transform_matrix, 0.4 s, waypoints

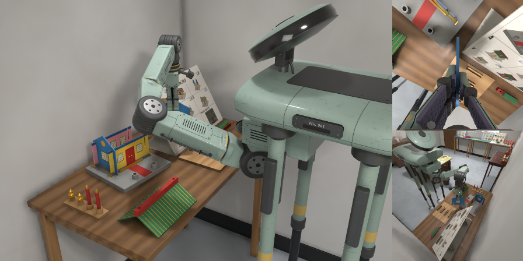R 654 -128 245, -1 0 -100, 58 -81 -1, 3. Base. Camera -272 1043 893, 51 -73 -45, -82 -57 -1
matrix: 0.812 0.583 -0.010 0.654 0.583 -0.812 0.000 -0.128 -0.008 -0.005 -1.000 0.245; gripper: 0.003
base: 0.000 0.000 0.000

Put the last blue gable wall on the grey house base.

matrix: 0.984 0.180 -0.002 0.739 0.180 -0.984 0.001 -0.075 -0.002 -0.001 -1.000 0.271; gripper: 0.000
